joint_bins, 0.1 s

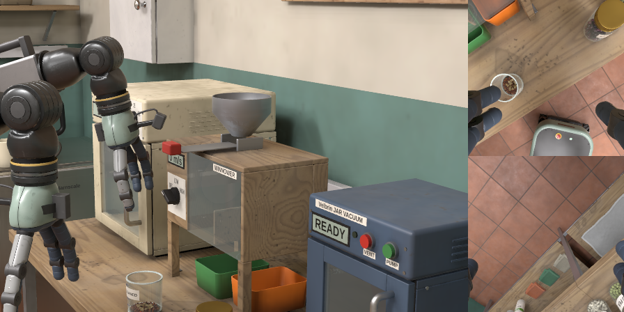R joints 0 102 227 0 -102 -90, 682 -170 1082, 0 0 -100, 0 100 0, 126, tips 0 -75 146, 12 74 147, -12 74 147. L joints 1 107 178 -5 -96 97, 670 199 1124, 19 9 -98, 15 -99 -6, 90, tips 0 57 146, 12 -50 147, -12 -50 147. Torso joints 679. Camera 1187 -1049 1465, -26 95 -20, 96 26 0

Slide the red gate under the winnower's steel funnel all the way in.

128 128 128 128 128 128 255 128 128 128 128 128 128 128 128 128 128 129 117 121 137 136 147 128 126 128 128 130 128 128 130 128 128
